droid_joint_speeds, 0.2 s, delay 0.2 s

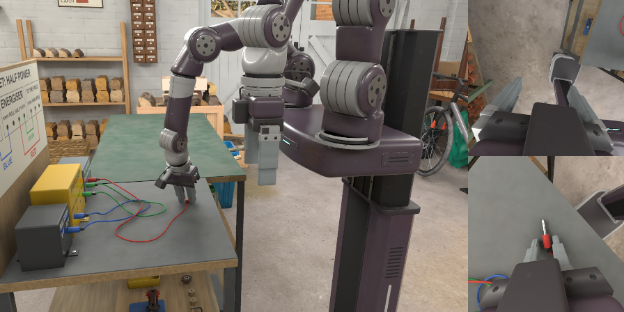R joints -7 46 48 76 -34 28 161, 374 -207 16, -17 -29 -94, -86 51 1, 27. L joints 29 -2 13 133 0 36 -29, 276 308 303, 0 0 -100, 0 -100 0, 94. Torso joints 796. Base. Camera 427 898 517, -17 -94 -31, -98 17 2

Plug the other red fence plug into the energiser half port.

[0.00, 0.00, 0.00, 0.00, 0.00, 0.00, 0.00, 0.99, 0.00, -0.01, 0.00, 0.01, 0.00, 0.00, 0.00, 0.00, 0.000, 0.000, 0.000, 0.00]
